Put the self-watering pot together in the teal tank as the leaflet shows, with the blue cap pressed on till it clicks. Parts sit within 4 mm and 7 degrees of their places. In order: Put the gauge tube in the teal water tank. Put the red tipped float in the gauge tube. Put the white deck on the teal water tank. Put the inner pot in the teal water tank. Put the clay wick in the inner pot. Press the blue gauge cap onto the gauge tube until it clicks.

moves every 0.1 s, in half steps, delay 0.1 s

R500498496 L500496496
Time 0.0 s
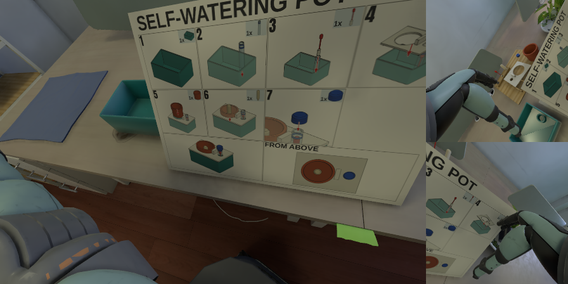C556 R545532283500600500560500580080t513490603i518589604m503590605e591490219 L452506327500600500440500420080t513510603i518411604m503410605e392518294 E539539

R500494496 L500492496
R498484496e496486496 L498484494e500490500
R498474496502500500500e492472490 L498476494502500500500e496478496
R498466494e490462488 L498466492e494466492
R498464492e490458488 L498460492e494458492
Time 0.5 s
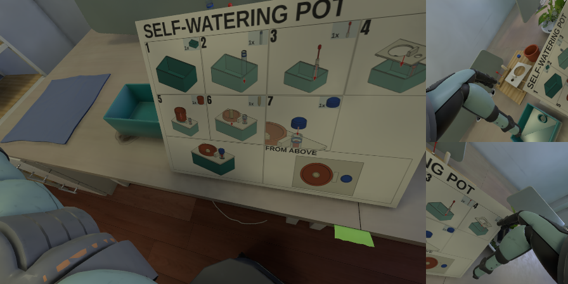C555 R547533285500600501561499580080t513490603i518589604m503590605e591489219 L454507330500600501439501420080t513510603i518411604m503410605e393519296 E539539

R500456494e488450486 L500454494e492450490
R502450498e486446484 L500448494e494444488
R500444498502500498500e484446484 L500442496502500498500e498444492
R500448496e486450486 L502446496e500448494
R502454498e488454488 L502452498e496448490
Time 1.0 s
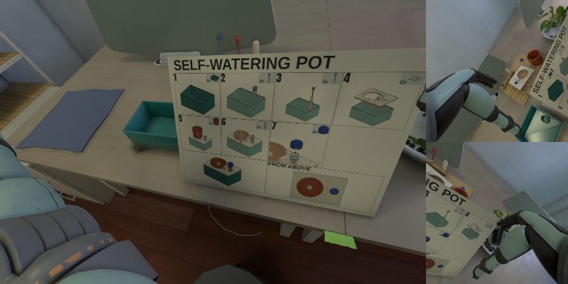C552 R553535292501600501562498579080t513490603i518589604m503590605e592491221 L461510337501600501438502421080t513510603i518411604m503410605e399521303 E539539

R502462498e490458492 L500460498e492450488
R500458496e490456490 L500458496e494448488
R500456496e488456490 L500456496e494448488
R500460496e490460492 L500460496e494450490
R500460498e490460492 L502458496500500500500e496450490
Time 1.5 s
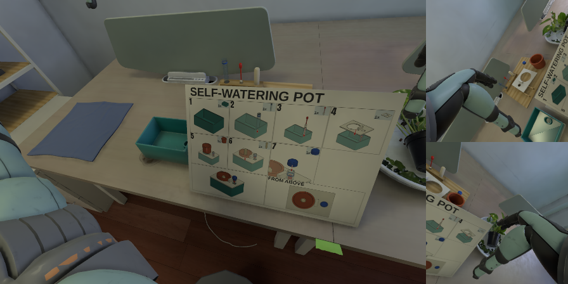C549 R559539298501600501562498578080t513490603i518589604m503590605e594493223 L467514345501600501437501422080t513510603i518411604m503410605e403522308 E539539

R502458498e490458492 L502456498e496450490
R502460498e490460492 L500460496e494450490
R502462498e490460494 L500460496e494452488
R500462498e490462494 L500460498e496452490
R500462496e490462494 L502460496e496452492
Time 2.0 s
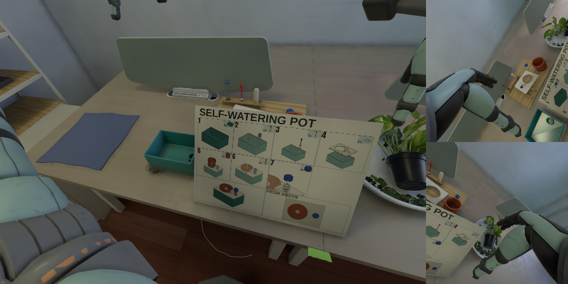C547 R564542304501600501563498578080t513490603i518589604m503590605e596495226 L472517351501600501437501422080t513510603i518411604m503410605e406522311 E539539

R500462496e490462494 L502460496e496452490
R502458498e490460494 L502456498e498450492
R502458498500500502500e490460494 L500458498e498452492
R502462498e492464496 L500462496e496454490
R502460496e492462496 L502460496e498452492
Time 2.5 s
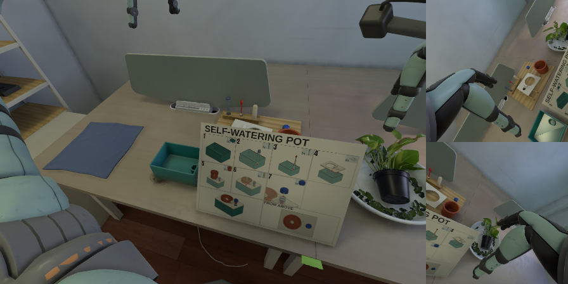C545 R569545309500600501563499577080t513490603i518589604m503590605e597496229 L477519356501600501437501423080t513510603i518411604m503410605e410521314 E539539

R500458496e490460496 L502458498e498448492
R500458498e490458498 L502454498500500500500e498446490
R502456498e488456498 L500454498e498444490
R502454498500500500500e490456496 L500454498e498444490
R502456498e490458498 L502456498e498446490
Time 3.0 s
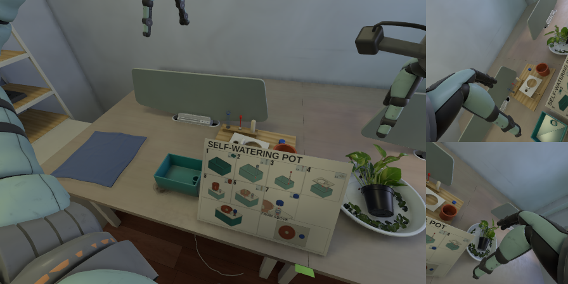C543 R573547314500600501563499577080t513490603i518589604m503590605e598498232 L481521361501600500437501423080t513510603i518411604m503410605e413520316 E539539

R502458498e490458498 L502456498e500446490
R502458498e490460498 L502456496e500448492
R502462498e492462498 L502460496500500502500e500452492
R500470496e494464500 L502468498e498456492
R500478496e496470502 L500478498e494464494
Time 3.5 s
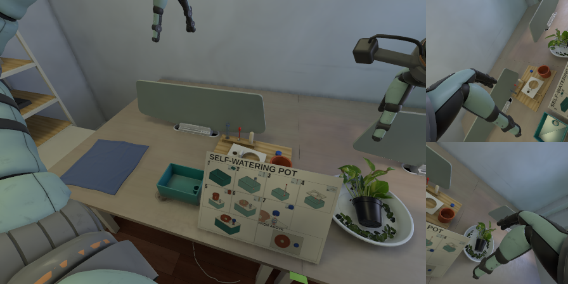C541 R576548317500600501563499577080t513490603i518589604m503590605e599498234 L484523365500600500437500423080t513510603i518411604m503410605e415518317 E539539

R502486498e498482502 L500486496e494478494
hold
L502494498
R500494496 L502494498
hold
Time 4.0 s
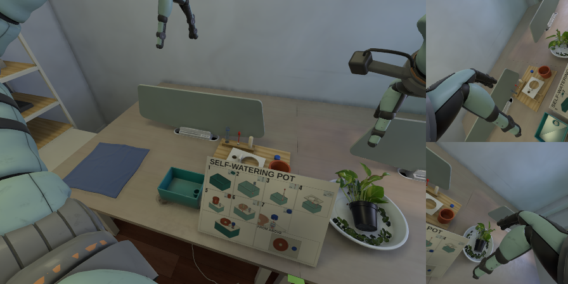C541 R576550318500600501563499577080t513490603i518589604m503590605e599499235 L485524366500600500437500423080t513510603i518411604m503410605e415518316 E539539

hold
hold
B501501504
B502502512
R500496498498500500500 B504502520
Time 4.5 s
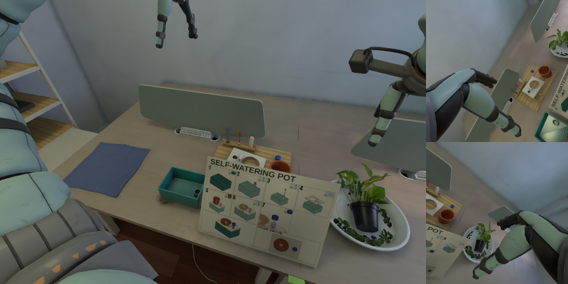C541 R576550318500600501563499577080t513490603i518589604m503590605e599499235 L485524366500600500437500423080t513510603i518411604m503410605e415518317 E539539

B505503527
B506505534
B508506541
R498496498 B509506548
B510507554
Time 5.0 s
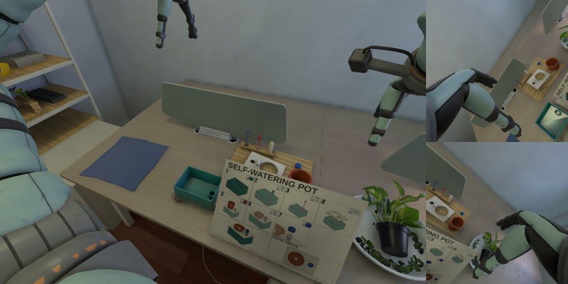C541 R576550318500600500563500577080t513490603i518589604m503590605e599499235 L485524366500600500437500423080t513510603i518411604m503410605e415518317 E539539

B511508559
B512509565
B513510569
B514510573
B514511576
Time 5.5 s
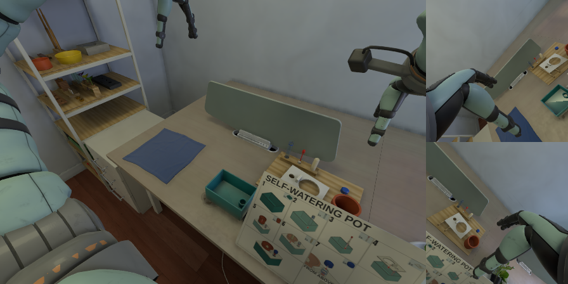C541 R576550318500600500563500577080t513490603i518589604m503590605e599499235 L485524366500600500437500423080t513510603i518411604m503410605e415518317 E539539

B514511579
B515511581
B515512582
B515512582
B515511581
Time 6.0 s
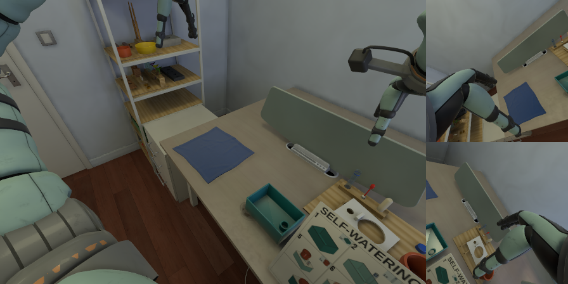C541 R576550318500600500563500577080t513490603i518589604m503590605e599499235 L485524366500600500436500423080t513510603i518411604m503410605e415518316 E539539

B515511580
B514511579
B514511576
B513510573
B513510569
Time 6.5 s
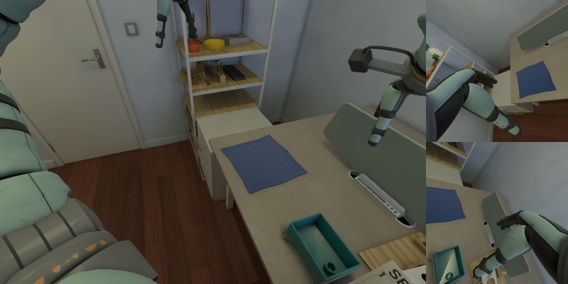C541 R576550318500600500563500577080t513490603i518589604m503590605e599498234 L485524366500600500437500423080t513510603i518411604m503410605e415518316 E539539

B512509564
B511508559
B510507553
B509506547
B507506540
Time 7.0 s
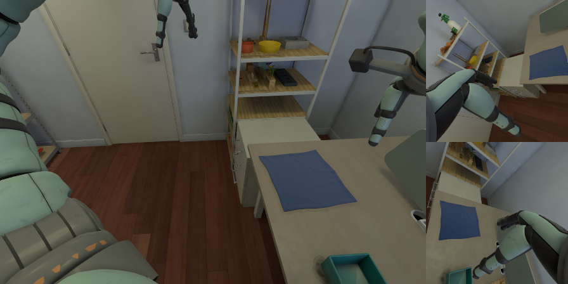C541 R576550318501600500563500577080t513490603i518589604m503590605e599498234 L485524365500600500437500423080t513510603i518411604m503410605e415518316 E539539

B506505533
B505503526
B504502519
B502502511
hold
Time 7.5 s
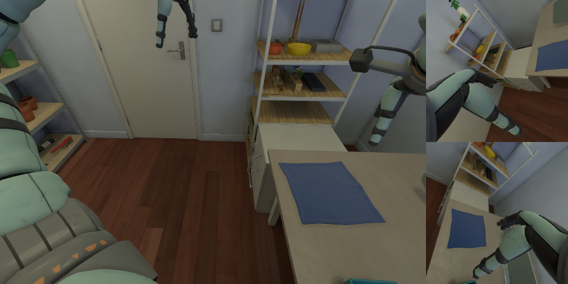C541 R576550318501600500563500577080t513490603i518589604m503590605e599498234 L485524365500600500437500423080t513510603i518411604m503410605e415518316 E539539

hold
hold
E491501
E471503
E443505
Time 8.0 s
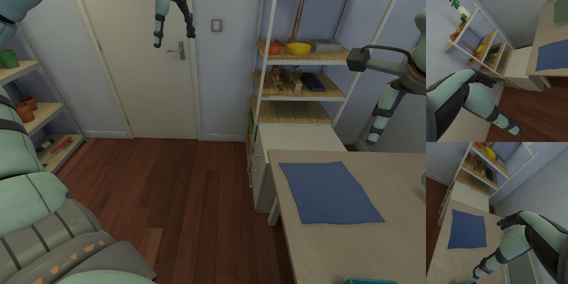C541 R573550321500600500560500580080t513490603i518589604m503590605e599498239 L480524365500600500440500420080t513510603i518411604m503410605e412518313 E537540

E413508
E385510
E363512
E347513
E340514
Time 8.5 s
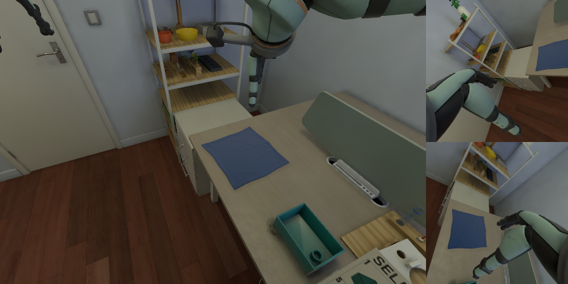C545 R506548344500600500503500600080t513490603i518589604m503590605e575497292 L405523325500600500497500400080t513510603i518411604m503410605e380516244 E501543

E340514
E350514
E366512
E390510
E419507
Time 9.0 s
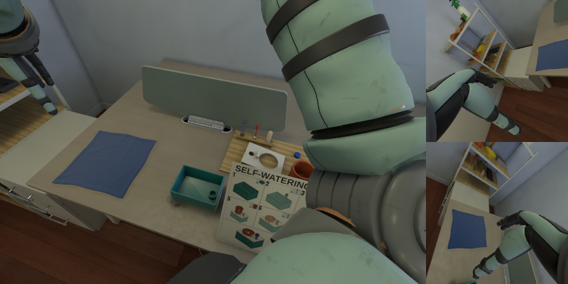C548 R424547311500600500431500572080t513490603i518589604m503590605e509496324 L366521226500600500569500428080t513510603i518411604m503410605e407515151 E456547

E452504
hold
hold
hold
hold
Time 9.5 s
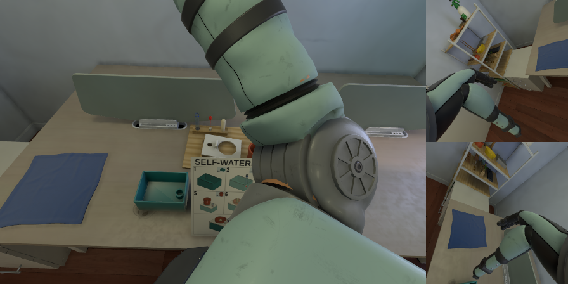C549 R411547297500600500420500559080t513490603i518589604m503590605e493496324 L368521203500600500580500440080t513510603i518411604m503410605e421515136 E446548

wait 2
R519498521500506500500t500502501i500498501m500498500
R534498547500512500500t500507501i500493501m500492500
R547496566500518500500t500511501i500489501m500488500
R556496580500522500500t500513500i500488500m500488500
R562498587500524500500t500512500i500489500m500488500
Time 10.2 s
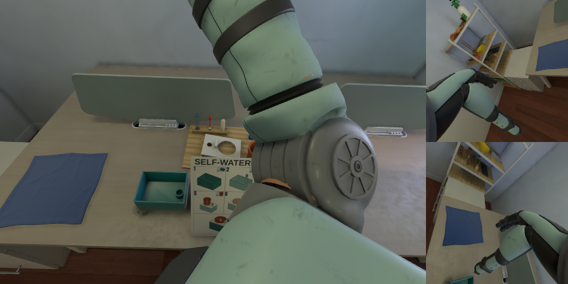C549 R418547308500600500426500568068t513499605i518579606m503580605e503495331 L368521204500600500580500440080t513510603i518411604m503410605e421515136 E446548

R562500587500526500500t500511500i500490500m500489500
R560500587500526500500t500511500i500493500m500495500
R560502587502526498500t500503500i500499500
R560506587502528498500t500504500i500497500m500498500
R560508585500530500500t501517497i500488498m500492499
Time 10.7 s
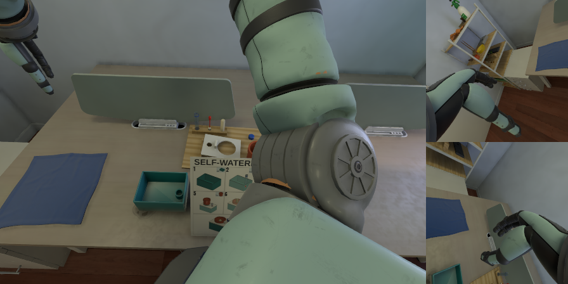C549 R433548333500600500445500583044t513512605i518568606m503569605e518497339 L368521203500600500580500440080t513510603i518411604m503410605e421515136 E446548

R560510587500530500500t500499500i500499500m500498500
R562512587502530498500
R560514585502530498500
R558518586500532500500
R558522584500532500500
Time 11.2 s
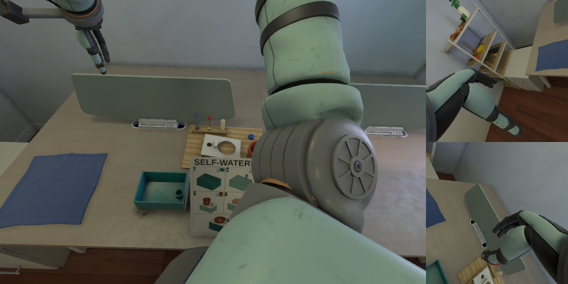C549 R448552358500600500471500596042t513512605i518567606m503567605e530502344 L368521203500600500580500440080t513510603i518411604m503410605e421515136 E446548

R558524584502534500500
R558528584502536500500
R558532582502536498500
R553536576502536500500
R551540574500536500500
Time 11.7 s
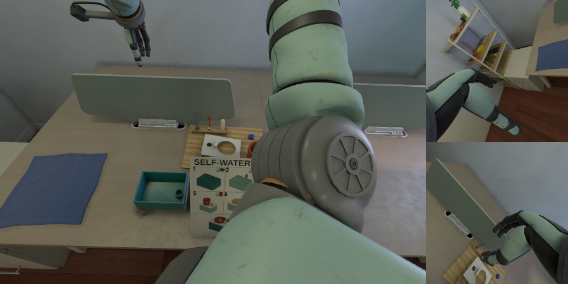C549 R462561381500600500503500600043t513512605i518567606m503567605e535507347 L368521203500600500580500440080t513510603i518411604m503410605e421515136 E446548

R547542570500534500500
R547546566502532500500
R547552566502520500500
R545558566
R545566564502500500500
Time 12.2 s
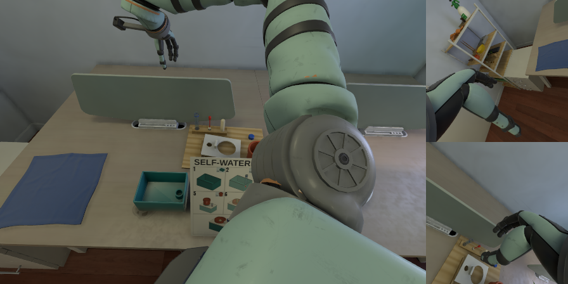C549 R474574401500600499529501596043t513512605i518567606m503567605e536515351 L368521203500600500580500440080t513510603i518411604m503410605e421515136 E446548

R543572560
R538578554
R534582549
R530586543
R526590537
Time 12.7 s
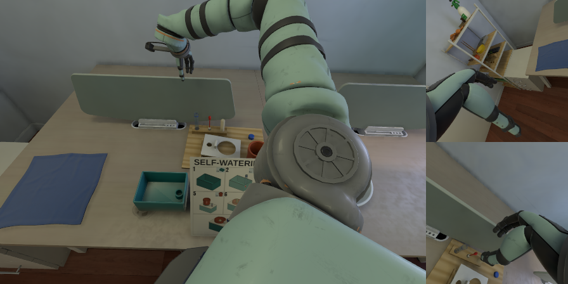C549 R484596417500600499529501596043t513512605i518567606m503567605e534527355 L368521203500600500580500440080t513510603i518411604m503410605e421515136 E446548

R521594531
R517596525
R515598519
R511600516
R506598510
